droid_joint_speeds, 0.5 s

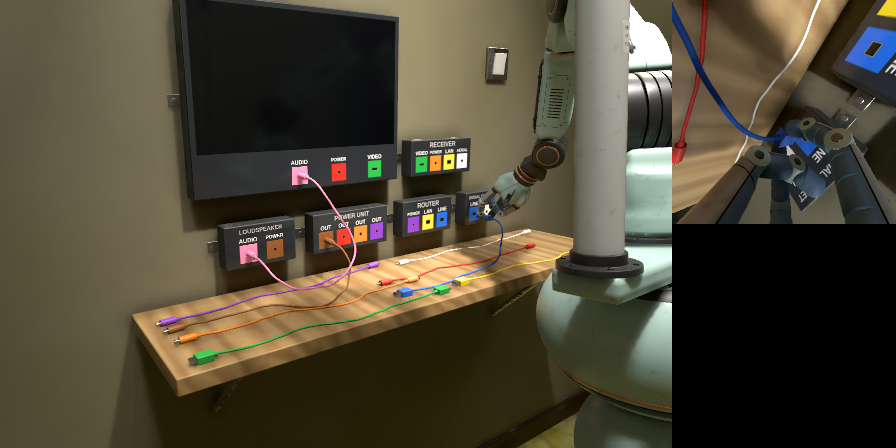R joints 41 44 110 -68 -31 35, 506 -309 892, 67 0 -75, 75 -1 67, 23, tips 0 29 102, 15 1 145, -15 2 146. Torso joints 312. Base. Camera -368 763 1171, 81 -54 -22, -56 -83 -1

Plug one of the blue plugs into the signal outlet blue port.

[-0.02, 0.00, -0.02, 0.03, 0.03, 0.04, 0.94, 0.000, 0.000, 0.000, 0.000, 0.000, 0.000, 0.000, 0.000, 0.000, 0.000, 0.000, 0.000, 0.000]
